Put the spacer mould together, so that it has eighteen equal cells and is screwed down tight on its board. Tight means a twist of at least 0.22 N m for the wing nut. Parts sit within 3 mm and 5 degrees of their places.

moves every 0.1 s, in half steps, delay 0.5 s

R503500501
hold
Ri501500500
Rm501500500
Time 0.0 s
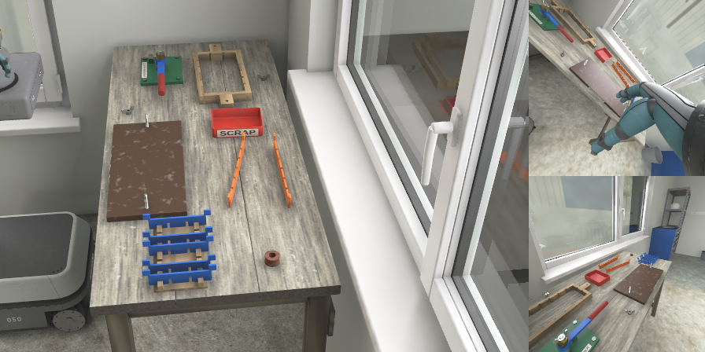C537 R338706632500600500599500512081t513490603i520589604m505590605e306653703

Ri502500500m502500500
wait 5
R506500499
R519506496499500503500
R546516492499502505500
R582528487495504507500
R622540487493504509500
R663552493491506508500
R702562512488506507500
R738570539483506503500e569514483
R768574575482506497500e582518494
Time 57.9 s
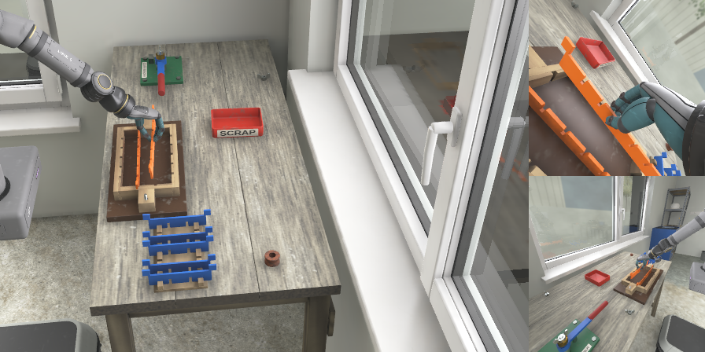C537 R432764648512599498596489525000t513531604i520545604m506542605e346668623

R501518497
hold
hold
hold
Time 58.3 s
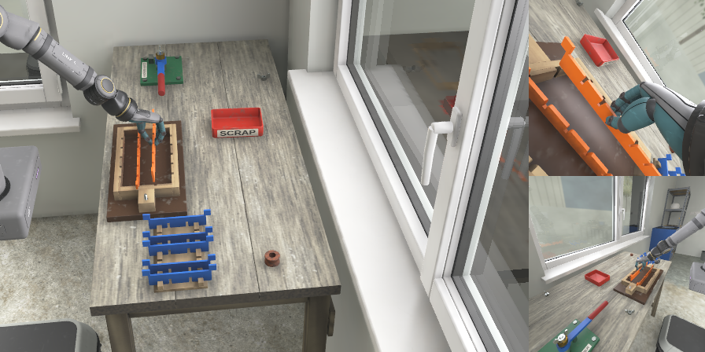C537 R433767648510599497596491528000t513531604i520545604m506542605e349669624

hold
R502506499t498511496i500497499m499491494
R502516499499500503500
R502526499
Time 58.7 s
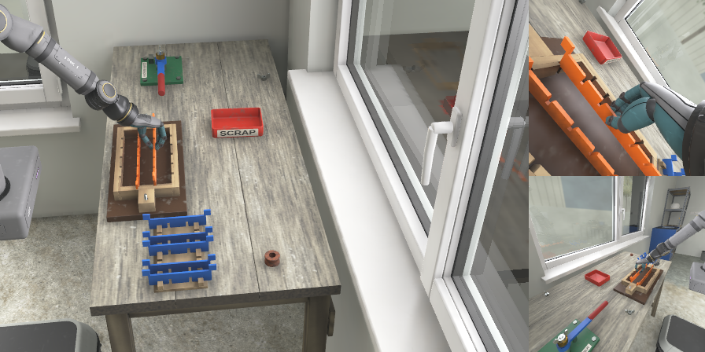C537 R433770648510599497596491528000t513531604i520545604m506542605e350671625

R502532499
R501528497501500502500
R501520497
hold
hold
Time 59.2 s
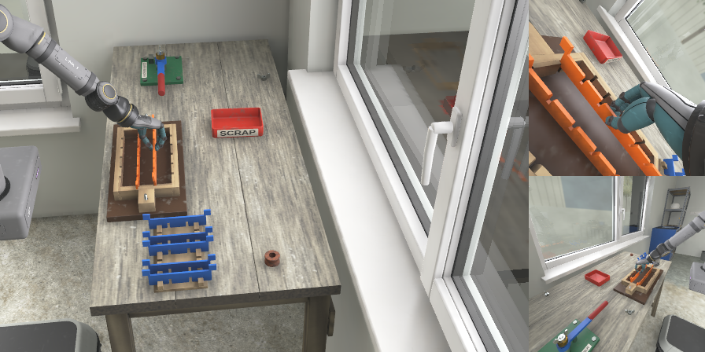C537 R433772648509600497596492528001t513530604i520545604m507542604e351672626

R500502500
hold
hold
Rt499509497i500498499m498493496
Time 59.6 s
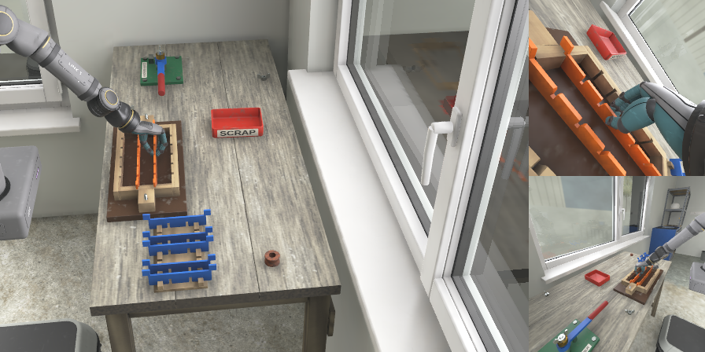C537 R433776648508600497596493528000t513530604i520545604m507542604e352674628

Rt499503499i500499500m499498499
Rt500499500i500501500m500501500
Rt500499500i500502500m500501500
Rt500498500i500502500m500502500
Rt500498500i500503500m500502500
Rt500496500i500503500m501504500
Rt500498500m501503500
Rt499500500i500503500m500506500
Rt500501500
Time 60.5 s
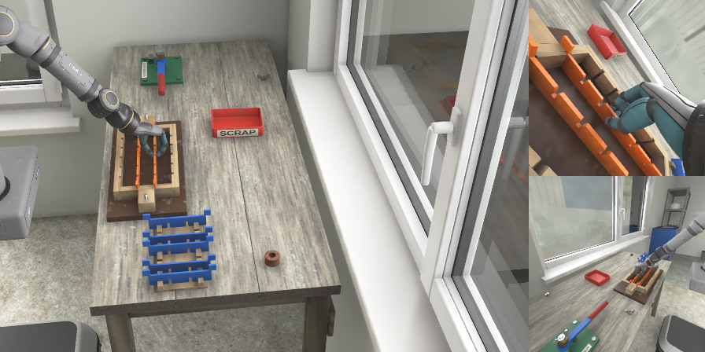C537 R433777648508600497596493528005t513528604i520547605m507544604e352675629

Ri500502501m499504501
Rm498502501
hold
Rt500499500
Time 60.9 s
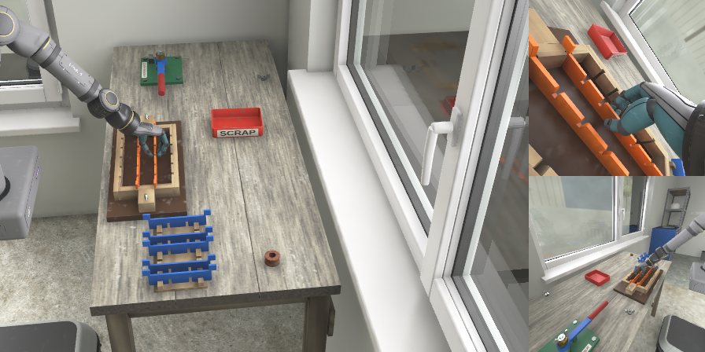C537 R433777648508600497596493528011t513526604i520550605m508548604e352675629

hold
hold
R501488497
R501472497
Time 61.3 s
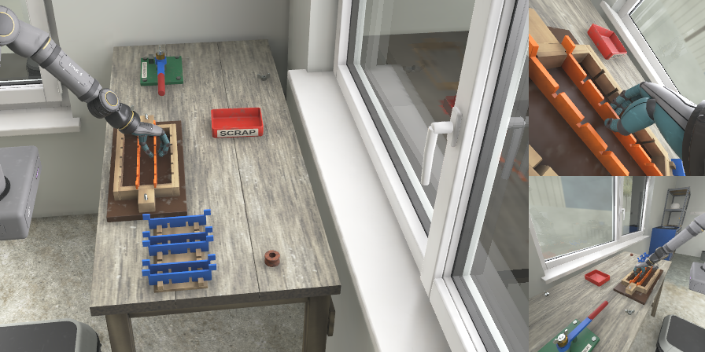C537 R433777648508600497596493528013t513527604i521552605m505552605e352675629

R501450497
R501434497
R501434497
R501444497
R501466497
R502482499
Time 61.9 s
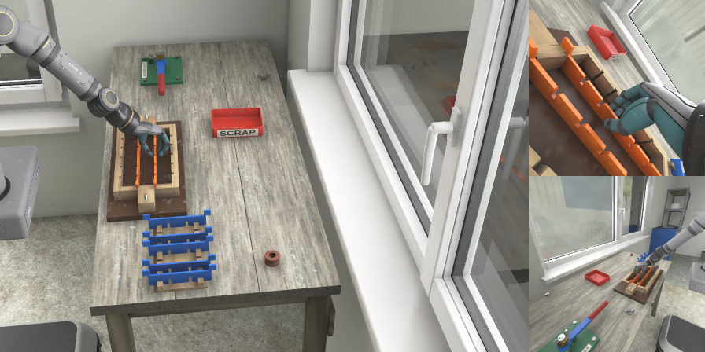C537 R433774648508600497596493528014t513526604i520552605m505552605e351672626

hold
hold
hold
hold
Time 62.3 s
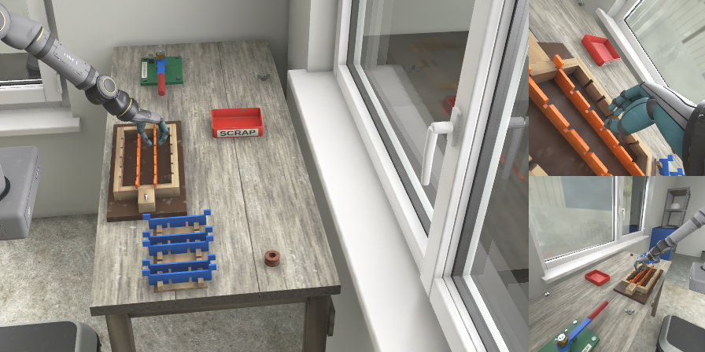C537 R433765648508600498596493528014t513526604i520552605m505552605e350666619

hold
B500497500
B500488500
B501475501
B501461501
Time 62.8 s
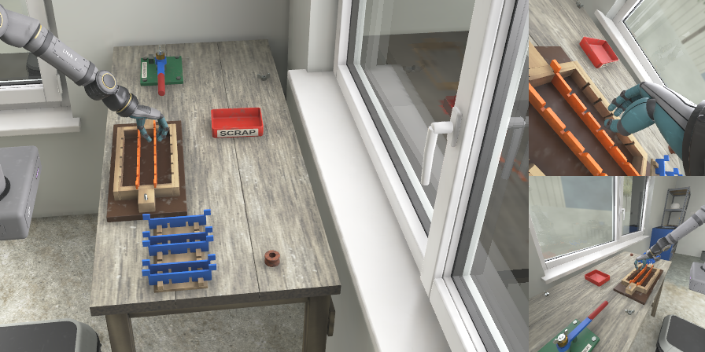C537 R433763648508600497596493528014t513526604i520552605m505552605e350666619

B501451501
B501443501
B501438502
B501437502
B501439502
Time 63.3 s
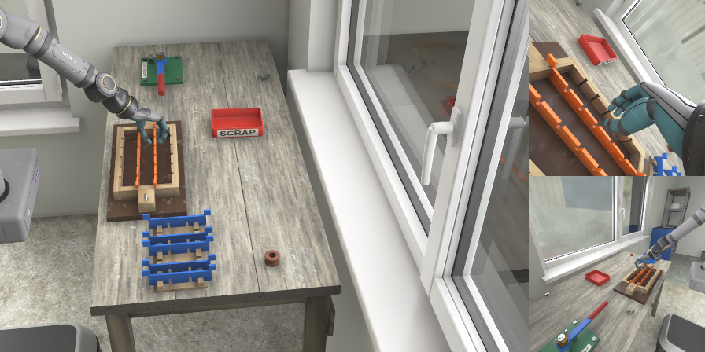C537 R434763642508600497596493528014t513526604i520552605m505552605e352666609

R500500500 B501443501
B501451501
B501461501
B501474501
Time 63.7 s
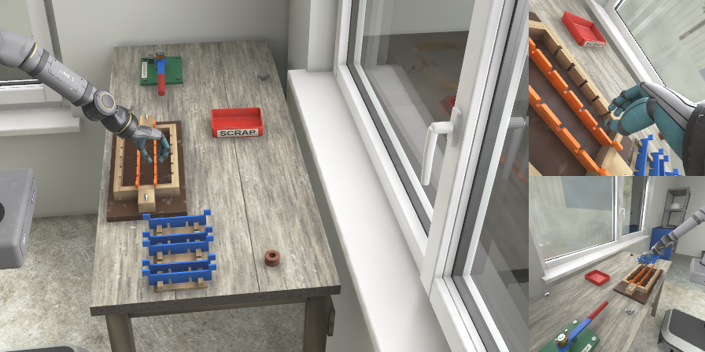C537 R437763617508600498596493529014t513526604i520552605m505552605e355666584

B501487500
hold
hold
hold
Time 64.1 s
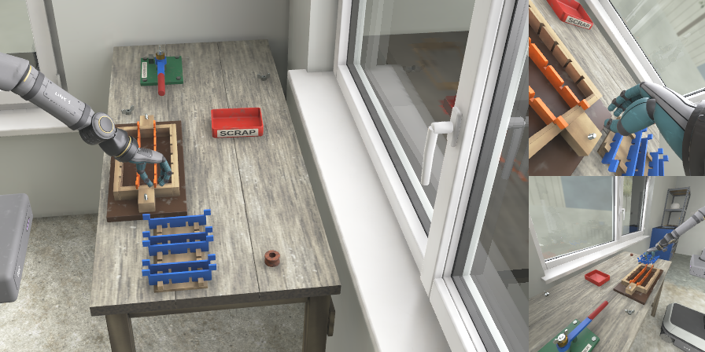C537 R440763594508600498595493529014t513526604i520552605m505552605e358666563

hold
R504500491499496503500t500499500i500502500m500502500
R506500483500488504500t500498500
R512502468499480507500m500502500
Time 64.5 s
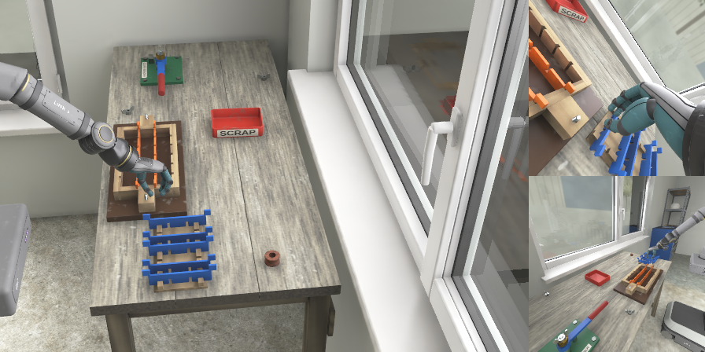C537 R441763590508600498595493529014t513526604i520552605m505552605e359666560

R515502457499472510500
R517500452497468511500
R517496453498466508500
R518494455497466506500
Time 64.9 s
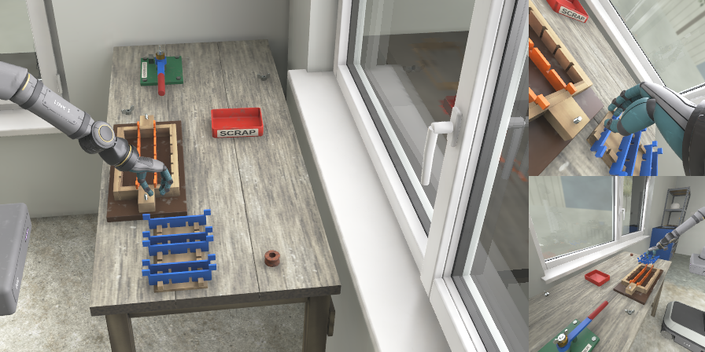C537 R441763590508600497595493530015t512525604i520553605m505553605e361665558

R520494454497466506500
R521496452497464506500
R523494446498462508500e555526366
R525492442499458507500e550538360
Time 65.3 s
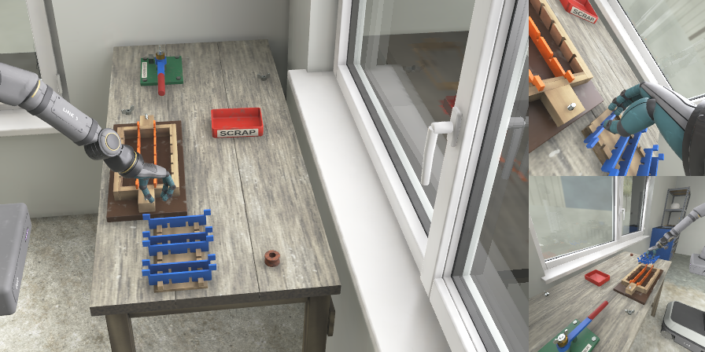C537 R443765584502600497590499544018t512524604i521554606m505555605e372662544

R525492438501454506500e545552355
R527492434502452503500e536564356
R528492432501450502500e528574363
R527494430503450501500e520582376
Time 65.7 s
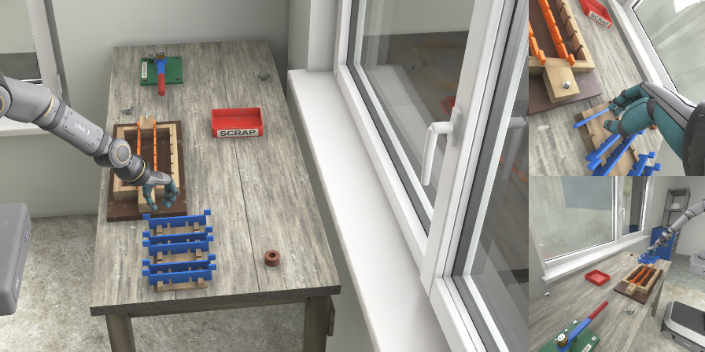C537 R446765576500600494580504560018t512524604i521554606m505555605e382663525

R527494430504450500500e515586391
R524496429506450499500e509588406
R524498429506450499500e506586421
R523500430508452498500e507586434
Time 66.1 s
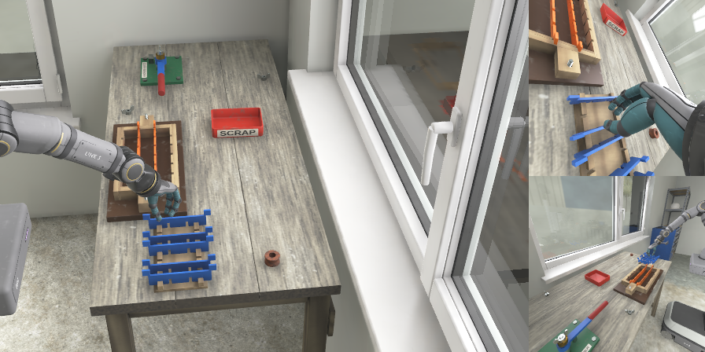C537 R449764567497600493562507578018t512524604i521554606m505555605e388672503

R524500432511452499500e508584449
R524500432512452500500
R522500433513452499500
R521500435514454501500
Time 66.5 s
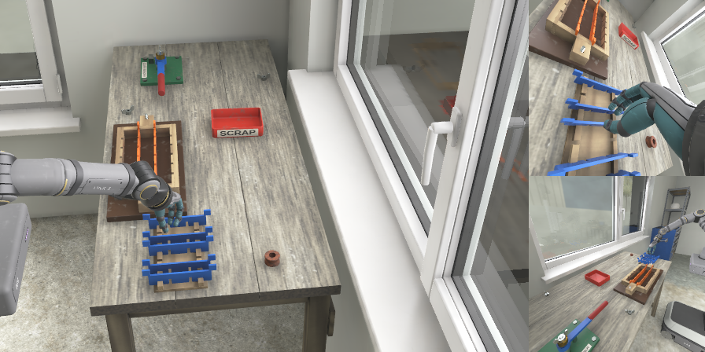C537 R454763556499600494539505592018t512524604i521554606m505555605e390686487

R520502441514458501500
R516502454510466501500
R511502466507476501500
hold
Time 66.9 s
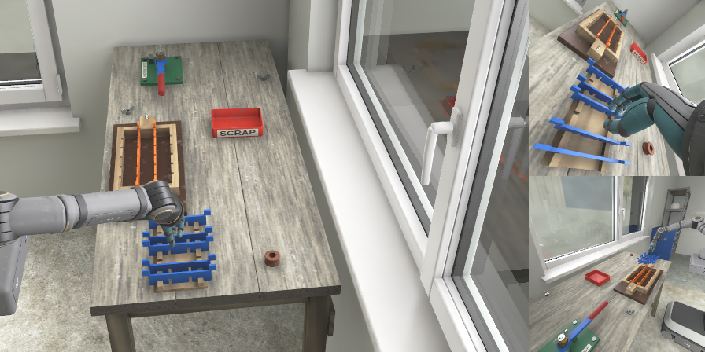C537 R457763545501600500513500599018t512524604i521554606m505555605e392698480

hold
hold
hold
hold
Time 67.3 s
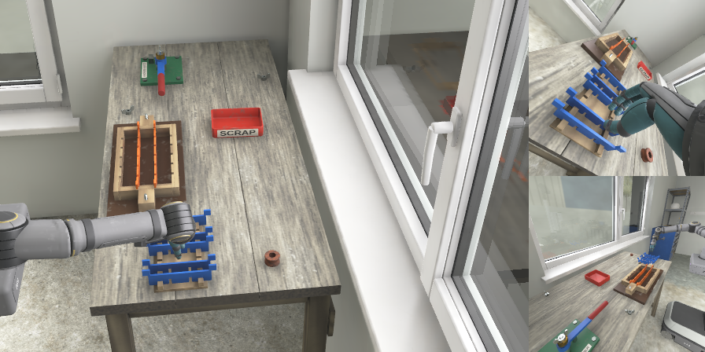C537 R460763536499600507491493599018t512524604i521554606m505555605e394706480

hold
hold
R501500502
hold
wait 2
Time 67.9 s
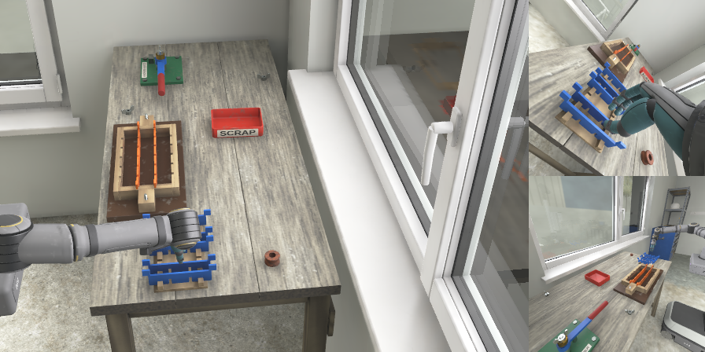C537 R461763535499600508487491599018t512524604i521554606m505555605e395707481

R499510498
R498524497
R497546495
R496560493
R497564495
R498558497
R499544498
R500530500
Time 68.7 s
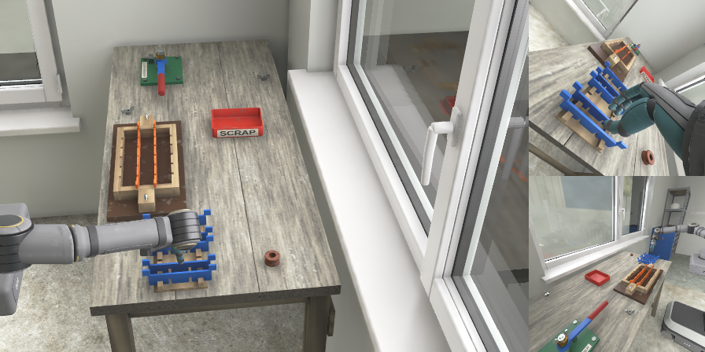C537 R461766535499600509487491599018t512524604i521554606m505555605e395708480

hold
hold
R500502500
hold
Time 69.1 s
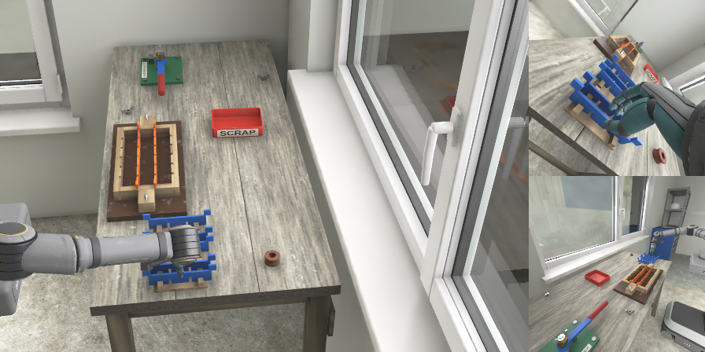C537 R460775534499600509487491599018t512524604i521554606m505555605e396713480

hold
Rt500504500i499494500m500495500
hold
Rt500504500i500494500m500495500
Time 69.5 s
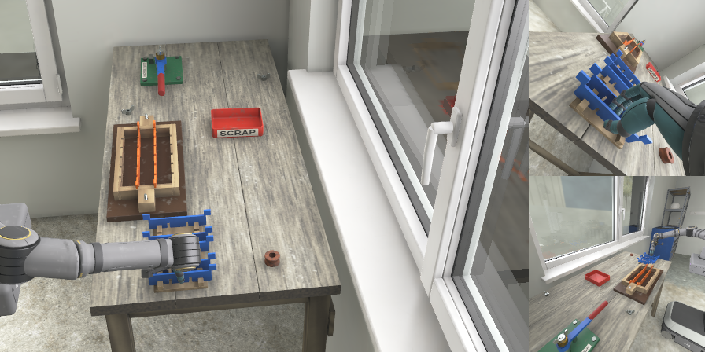C537 R460778534499600509487491599018t512524604i521554606m505555605e396713480

Rt500504500i500494499m500495500
Ri500494500m500495500
Rt500503500i500495500m500495500
Rt500504500i500500499m500495500
Rt500502499i499496498m500499499
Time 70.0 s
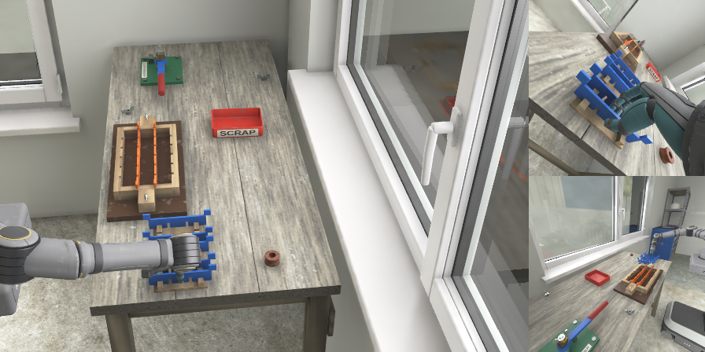C537 R460778534499600509487491599009t513527604i520548606m505550605e396714480

Rt501507498i498494498m500497498
Rt501512495i498491497m499495496
Rm499494497
Rt501512496i498491497
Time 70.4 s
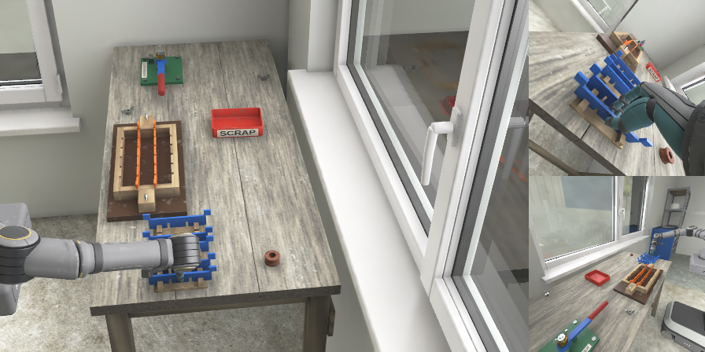C537 R460778534499600509487491599003t513530605i521545606m505545606e396713480

hold
hold
hold
R499490498
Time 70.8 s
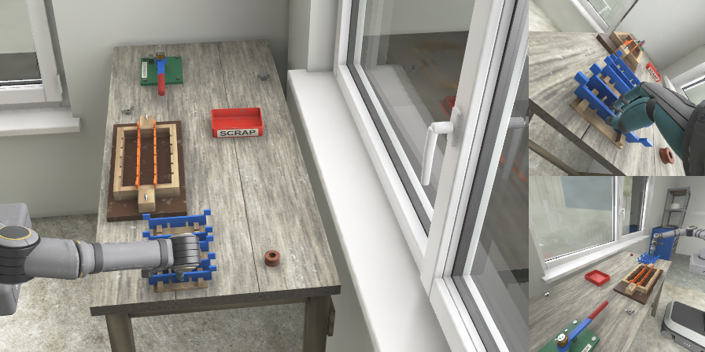C537 R460778534499600509487491599001t513531604i521544606m505545605e396714480

R499478498
R500456500
R500438500e494474497
R501422502e495470498
R498416505
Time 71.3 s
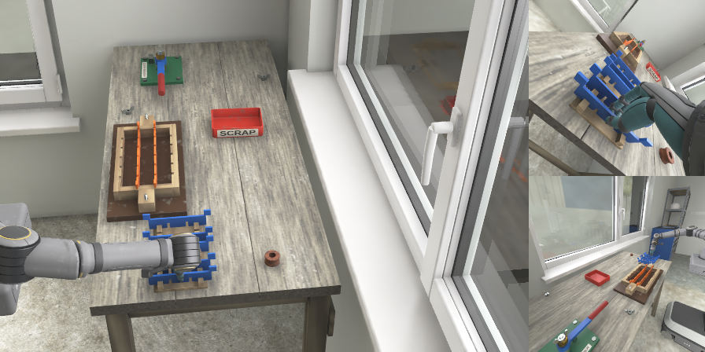C537 R460778534499600509487491599000t513531604i521544606m505544605e396713480

R492424523
R484438546t502513495
R472460580
R463476606
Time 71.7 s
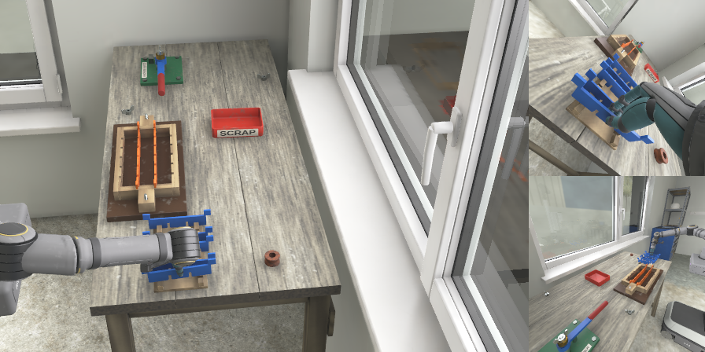C537 R460771534499600509487491599000t512531604i521543606m505544605e395710480

R456490626
R454496634e520482532
R451498638
R451498638
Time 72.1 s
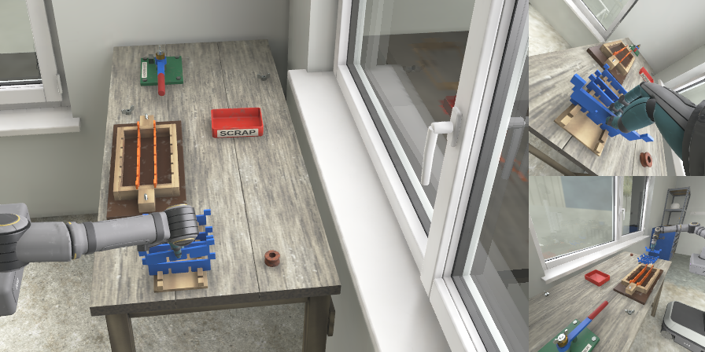C537 R459760538499600508487492599000t512531604i521543606m505545605e394704481

R449498639
R449500639
R449500639
R451500638
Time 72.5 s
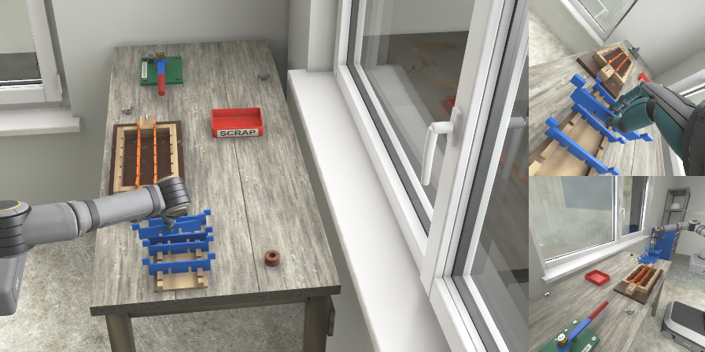C537 R452758558499600508487492599000t512531604i521543606m505545605e397700485

R452498639
R452498639e528492590
R452500635
R454504627
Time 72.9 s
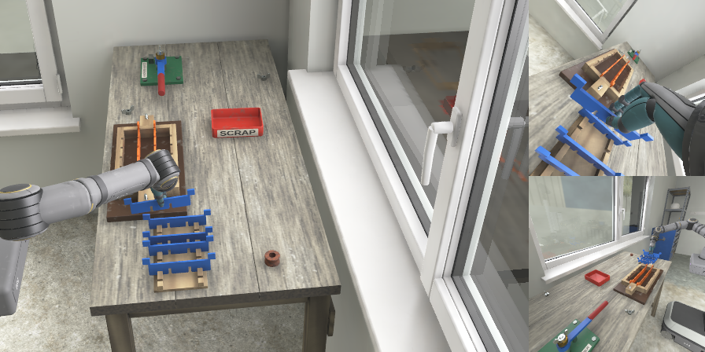C537 R444758580499600508487492599000t512531604i521543606m505545605e401696495

R461516607
R470526581
R482532549
R490528524
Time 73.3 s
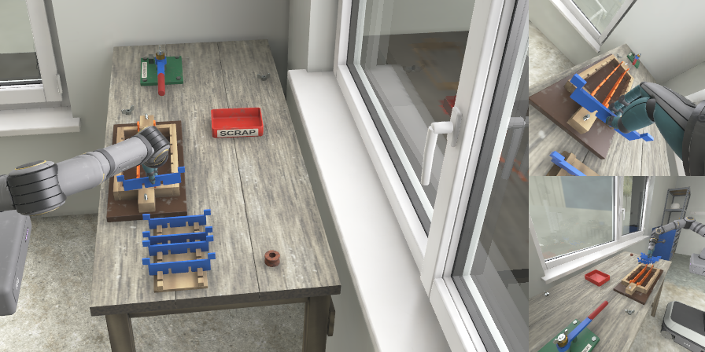C537 R437758602499600508487492599000t512531604i521543606m505545605e406694509

R497520506
hold
hold
hold
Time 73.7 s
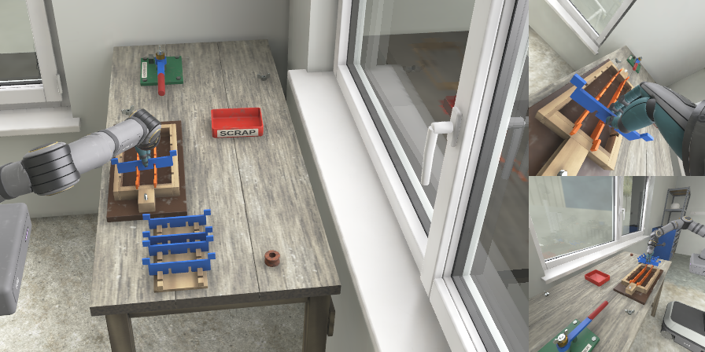C537 R430761619499600508487492599000t512531604i521543606m505545605e408695521

hold
hold
hold
Rt503513496i497492497m500494497
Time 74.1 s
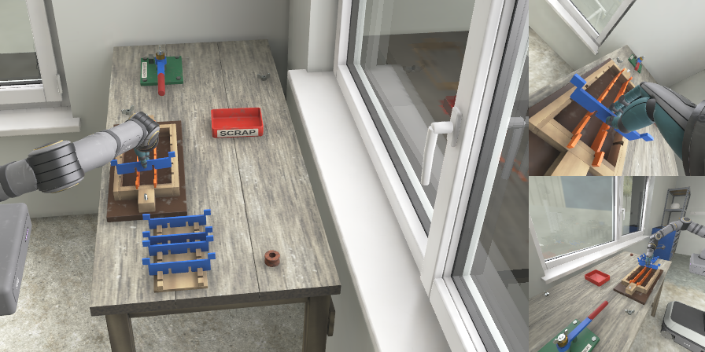C537 R430764621499600508487492599000t512531604i521543606m505545605e408696522

hold
R501498497
hold
hold
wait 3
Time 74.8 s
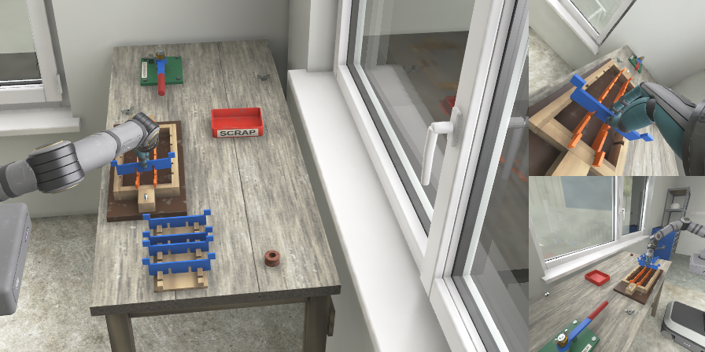C537 R430764621499600508487492599000t512531604i520543606m506545605e408696522

R501500502498504501500
R504502503497510502500
R505506504493514504500
R505510504493516504500
R505510504495512503500
R504510503497508502500
hold
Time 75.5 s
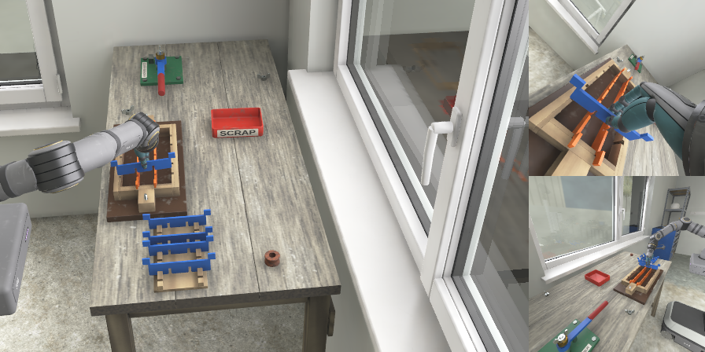C537 R430765621499600507489492599000t512531604i520543606m506545605e408696523

hold
hold
hold
R499498498
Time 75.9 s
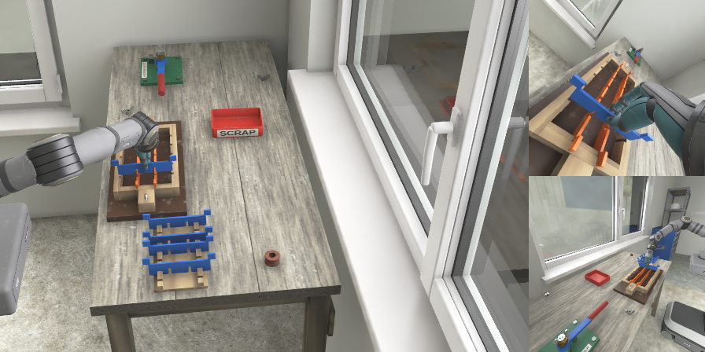C537 R430766622497600504496496600000t512531604i520543606m506545605e407694525

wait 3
R499502498
R499504498
R499510498
R500514500t504514495
R500516500
R500514500
